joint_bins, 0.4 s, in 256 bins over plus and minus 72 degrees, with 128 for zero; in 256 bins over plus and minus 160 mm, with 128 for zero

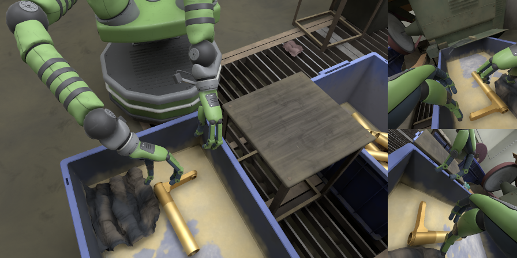R joints 28 69 48 66 -36 36 -73, 826 -167 483, 30 1 -96, 25 97 9, 58, tips 15 4 146, 23 78 144, 6 77 144. L joints -44 59 -35 94 62 -6 -20, 749 -13 528, 17 -23 -96, -96 -25 -11, 41, tips 15 -13 146, 23 -69 144, 6 -69 144. Torso joints 104. Camera 1237 -182 1271, -57 17 -80, 28 96 0

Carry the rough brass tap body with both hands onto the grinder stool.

131 145 141 115 123 136 80 126 128 128 128 128 128 128 128 128 128 115 164 96 105 126 159 158 90 128 128 128 128 128 128 128 128 128 128
